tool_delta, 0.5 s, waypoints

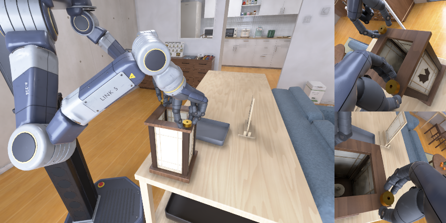R 50 260 416, 0 100 0, 82 0 57, 31, tips 15 23 125, 24 69 125, 6 70 125, -10 41 61, -21 40 56. L -24 261 576, 0 100 1, -57 -1 82, 31, tips 14 -24 124, 24 -70 126, 7 -70 125, -10 -40 63, -21 -39 56. Base. Camera 512, -2 47 88, 100 3 0

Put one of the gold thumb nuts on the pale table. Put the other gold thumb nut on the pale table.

R500500499500500625501t500500500i500500500m501500500r500499504l500500501 L499499499500500625501t500499500i500500500m500500500r500500503l500500503 B500500500
